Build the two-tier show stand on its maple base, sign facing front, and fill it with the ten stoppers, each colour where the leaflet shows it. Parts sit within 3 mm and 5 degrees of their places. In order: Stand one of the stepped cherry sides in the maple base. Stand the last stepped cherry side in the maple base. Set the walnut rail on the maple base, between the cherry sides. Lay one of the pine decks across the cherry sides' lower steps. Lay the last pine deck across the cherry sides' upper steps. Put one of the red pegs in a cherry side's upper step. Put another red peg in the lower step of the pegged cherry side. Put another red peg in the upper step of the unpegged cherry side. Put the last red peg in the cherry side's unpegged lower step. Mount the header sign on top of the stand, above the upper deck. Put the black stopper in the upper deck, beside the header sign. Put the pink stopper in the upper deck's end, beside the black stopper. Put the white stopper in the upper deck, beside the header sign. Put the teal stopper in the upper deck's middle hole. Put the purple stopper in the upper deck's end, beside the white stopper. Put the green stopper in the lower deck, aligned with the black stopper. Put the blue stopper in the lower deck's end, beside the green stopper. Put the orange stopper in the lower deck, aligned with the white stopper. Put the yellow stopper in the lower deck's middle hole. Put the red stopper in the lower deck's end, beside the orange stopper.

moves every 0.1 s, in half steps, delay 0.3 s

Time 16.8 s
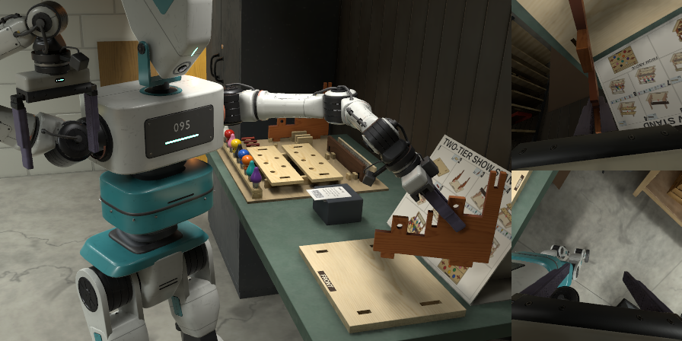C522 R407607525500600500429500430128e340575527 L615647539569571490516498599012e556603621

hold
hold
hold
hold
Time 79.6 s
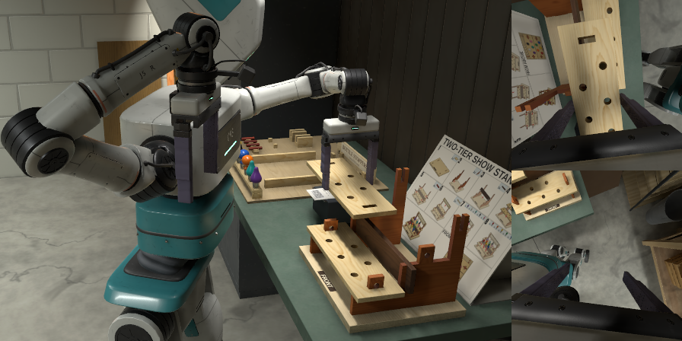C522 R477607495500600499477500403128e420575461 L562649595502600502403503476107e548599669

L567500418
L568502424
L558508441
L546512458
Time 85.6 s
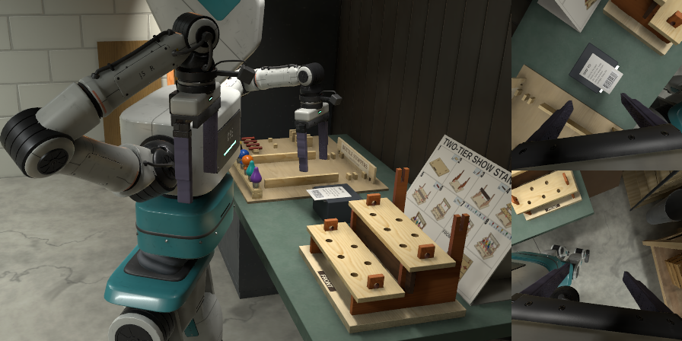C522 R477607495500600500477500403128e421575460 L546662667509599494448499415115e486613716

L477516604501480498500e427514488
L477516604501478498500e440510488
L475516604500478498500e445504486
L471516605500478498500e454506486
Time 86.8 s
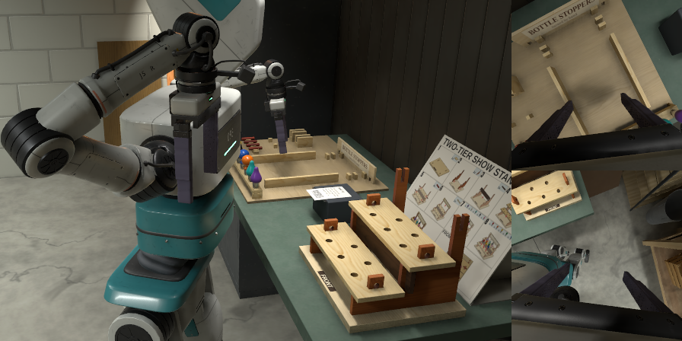C522 R477607495500600500477500403128e421575460 L527672733516599498493499400115e446618710

L436516587501480498500e490512494
L433516584501478498500
L431516580503478497500
L436518569503482497500
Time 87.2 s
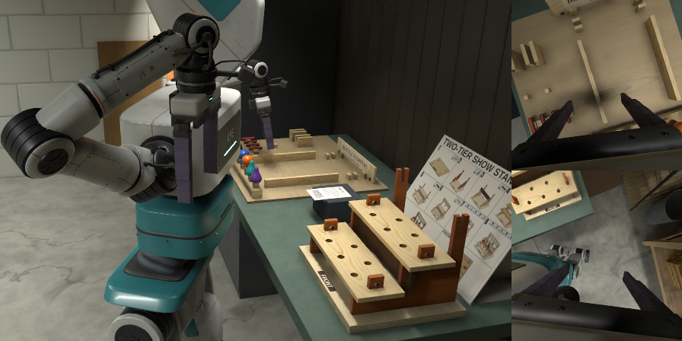C522 R477607495500600500477500403128e421575461 L513677757518598501511499401115e443619709

L449524553502486500500
L471520534502492500500
L489510515
hold
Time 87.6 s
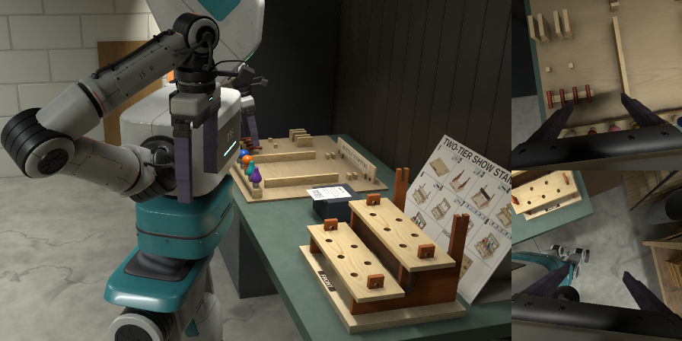C522 R477607495500600500477500403128e421575461 L499680771520598504525499403115e442621708

hold
hold
L500500500500498500460
L500500500500498500460
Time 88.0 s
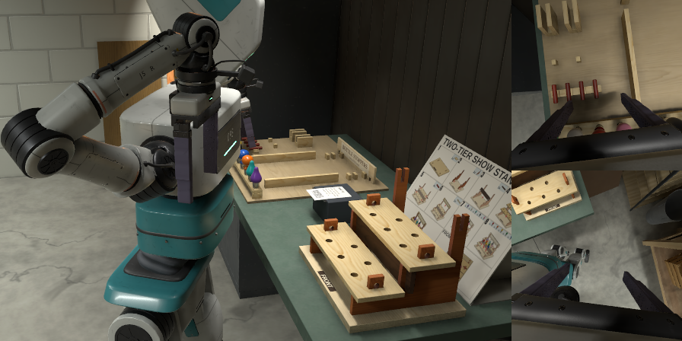C522 R477607495500600500477500403128e421575461 L496683776520598506528500404115e442622708

L500498500500500500460
hold
L502500500500500500460
L502500500500500500460
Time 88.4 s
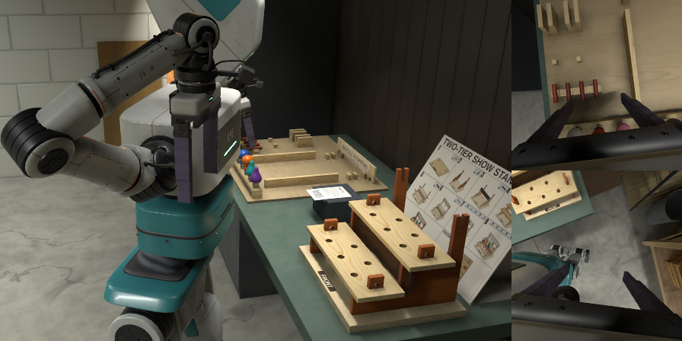C522 R477607495500600500477500403128e421575461 L495683776520598506529500404112e442621708

L500500500500500500460
L500500500500500500460
L500500500500500500468
hold
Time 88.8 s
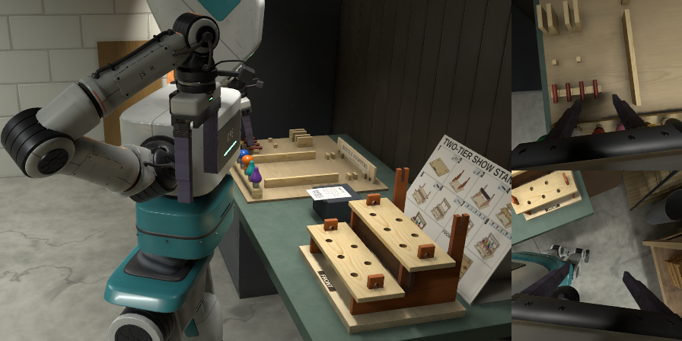C522 R477607495500600500477500403128e421575461 L496682776520598506529500404070e442621708

hold
hold
L500508500500502500500
L504522501500504502500
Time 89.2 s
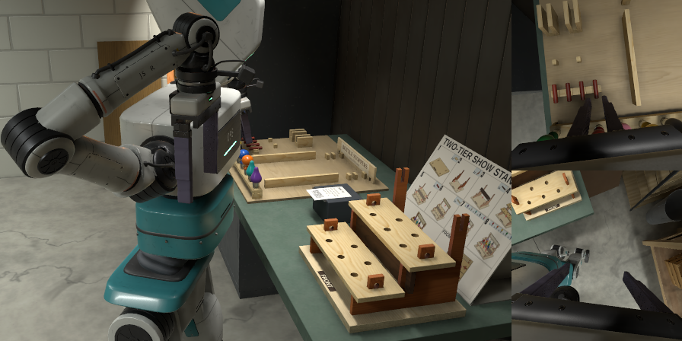C522 R477607495500600500477500403128e421575461 L496682776520598506529500404026e442621708

L507530503500504502500
L507534503
L504528501
hold
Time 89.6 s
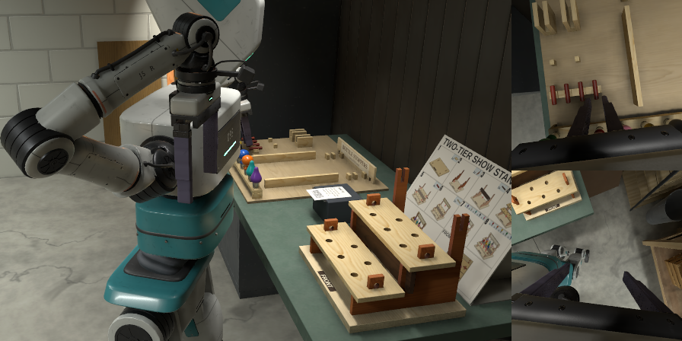C522 R477607495500600500477500403128e421575461 L496686776519598506527500404027e443622708

hold
hold
L500500500500500500474
hold
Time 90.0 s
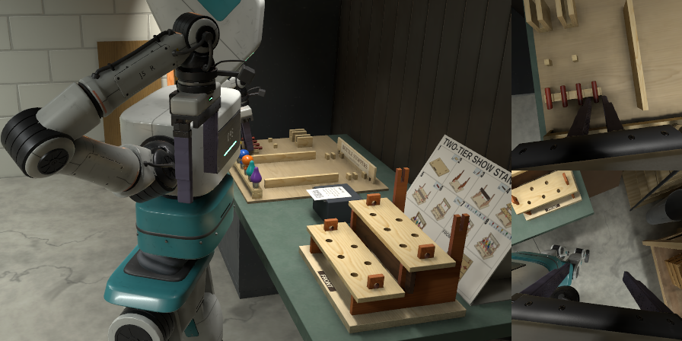C522 R477607495500600500477500403128e421575461 L497690776519598506526500404027e444624709

hold
L500500500
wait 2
L500484500
L501456498
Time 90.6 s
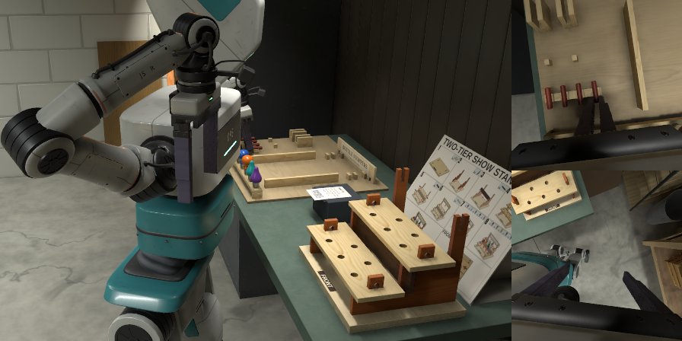C522 R477607495500600500477500403128e421575461 L497690776519598506526500404012e444624709

L510438483500504500500
L528434461500510500500
L545446440498514500500
L554468424498516500500
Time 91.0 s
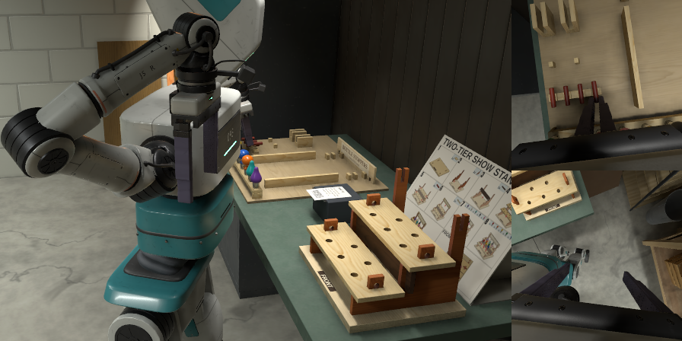C522 R477607495500600500477500403128e421575461 L497684776520598506526501403011e444622709

L558482414500518500500
L559484410500520498500
L556484409498520499500e504508501
L555486409498518500500
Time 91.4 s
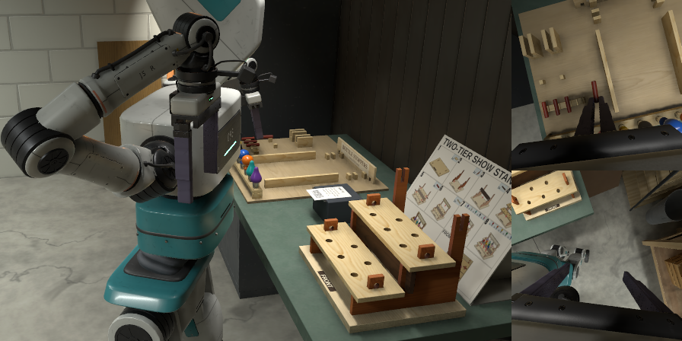C522 R477607495500600500477500403128e421575461 L506674764519598504517501401011e441618708

L556488409498520500500
L554486407498520499500
L552484406498520499500
L550484406498520500500e528502514
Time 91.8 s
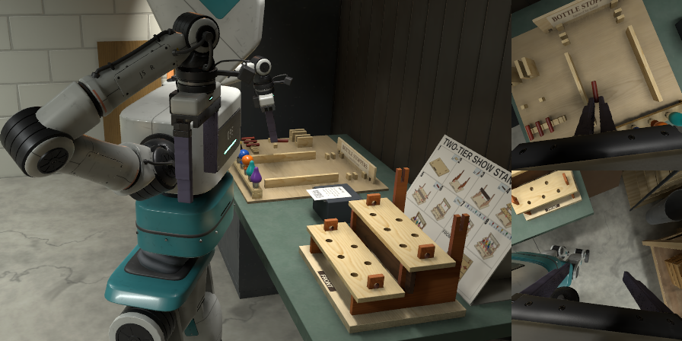C522 R477607495500600500477500403128e421575460 L520670741520598502501502400011e440619707

L548484407500520500500
L547484405500520498500
L545484403498520500500
L545484405498518500500
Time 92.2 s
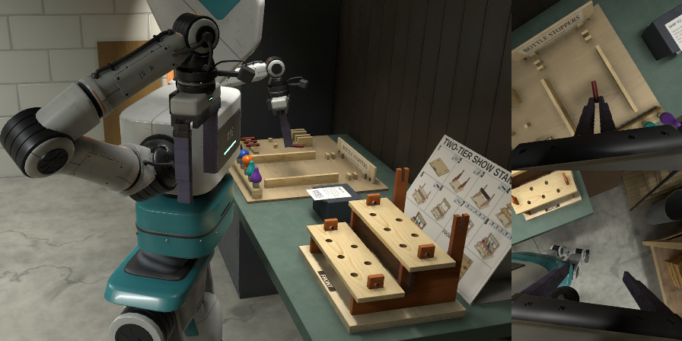C522 R477607495500600500477500403128e421575460 L532667720520598499485502401011e445618710

L543484404498518499500e561498516
L541484402500520498500e567500515
L541484402500520500500e575492515
L541484402498520500500e583488511
